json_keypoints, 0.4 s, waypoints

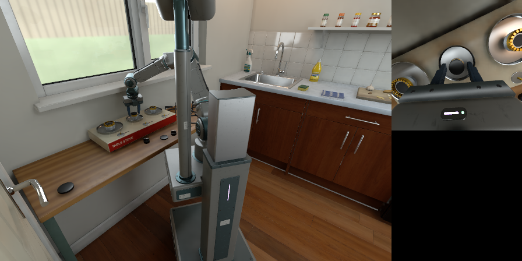R 487 367 118, 22 9 -97, 30 -95 -2, 50. Base. Camera -701 273 605, 85 -23 -48, -26 -97 0
{"arm": {"points": [459.9, 356.9, 234.4, 476.1, 400.7, 118.4, 497.2, 333.8, 117.3]}, "base": [0.0, 0.0, 0.000]}

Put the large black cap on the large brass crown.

{"arm": {"points": [451.1, 361.8, 257.6, 467.3, 405.7, 141.6, 488.5, 338.8, 140.5]}}
